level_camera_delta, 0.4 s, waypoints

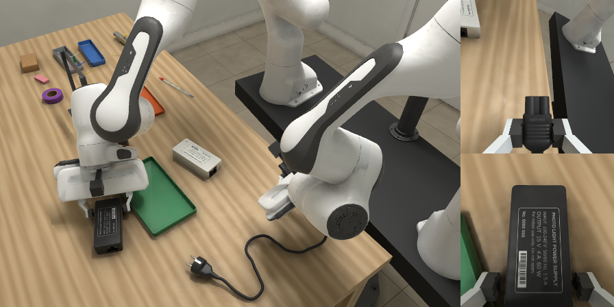R -280 764 563, 13 77 -63, -98 0 -21, 70. L 142 688 610, -18 52 84, 78 -45 44, 25. Camera 795, 0 72 70, 100 -1 0

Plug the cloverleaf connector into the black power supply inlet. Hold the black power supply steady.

R500510496500500500500 L500500500500500500475
